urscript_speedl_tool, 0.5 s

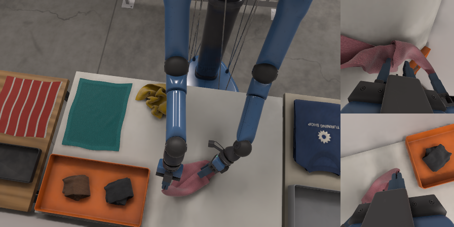R -34 1055 45, -19 82 -54, -97 -6 25, 3. L 131 1151 105, -66 66 -37, -44 -73 -52, 36. Base. Camera 2039, -1 95 32, 100 1 0

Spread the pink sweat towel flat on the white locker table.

speedl(in_tool([0.000, 0.000, 0.000, 0.00, 0.00, 0.00]), a=5) # right
rq_move(255) # right
speedl(in_tool([0.001, 0.015, 0.018, 0.00, 0.00, 0.00]), a=5) # left
rq_move(157) # left
set_base([0.000, 0.000, 0.000])
